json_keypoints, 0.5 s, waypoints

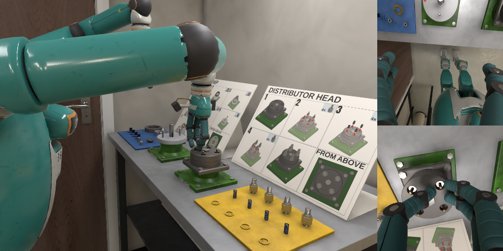R 523 -46 108, 0 8 -100, 12 99 8, 11, tips 0 -14 146, 12 14 147, -12 13 147. L 432 173 275, 0 0 -100, 0 -100 0, 126, tips 0 75 145, 12 -74 147, -12 -74 147. Base. Camera 109 -726 355, 48 85 -23, 87 -49 2
{"right": {"points": [522.6, -55.2, 228.0, 521.3, -60.9, 107.1, 525.0, -30.1, 109.6], "thumb": [0.0, -14.5, 145.6], "index": [11.5, 14.2, 146.8], "middle": [-11.5, 13.3, 146.5]}, "left": {"points": [431.8, 172.4, 394.8, 431.9, 99.7, 274.6, 431.7, 245.8, 275.0], "thumb": [0.0, 75.1, 145.4], "index": [11.5, -74.1, 146.5], "middle": [-11.5, -74.1, 146.5]}, "base": [0.0, 0.0, 0.000]}

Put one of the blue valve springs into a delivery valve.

{"right": {"points": [530.0, -129.3, 240.6, 528.1, -139.1, 119.9, 532.1, -105.6, 121.8], "thumb": [0.0, -16.2, 145.6], "index": [11.5, 15.3, 146.8], "middle": [-11.5, 15.9, 146.5]}}
